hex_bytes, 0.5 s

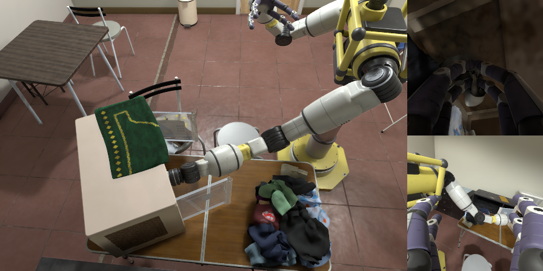R 325 747 1277, 22 7 -97, -95 -22 -23, 202, tips 29 -117 235, 29 116 235, -29 116 235, -29 -116 235. L -444 1142 524, -96 5 -27, -13 -95 28, 0, tips 29 8 235, 29 -10 236, -29 -14 235, -29 14 235. Camera 1359, -4 80 60, 100 5 0

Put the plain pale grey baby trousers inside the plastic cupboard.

8008007FF8008008000008008008008008008008008008008008008007E378F88A854783C8FFFF800800800800800800800800800800800800
